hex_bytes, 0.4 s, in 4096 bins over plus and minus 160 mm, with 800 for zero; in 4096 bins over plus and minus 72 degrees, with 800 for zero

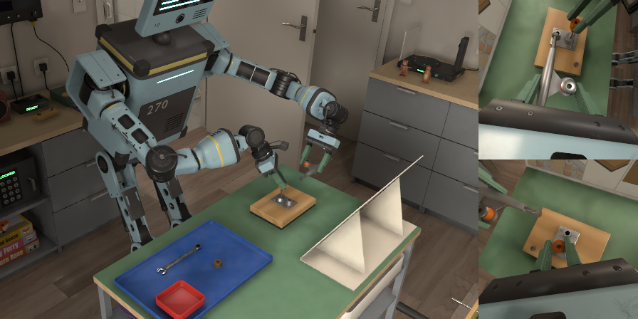R 192 958 1479, 56 82 -5, -9 0 -100, 24. L 302 946 1584, -38 82 -43, -76 -1 65, 65. Base. Camera 1862, 2 51 86, 100 -4 0

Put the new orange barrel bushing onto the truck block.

7C0805862800800800E21800800800800800800826800800800
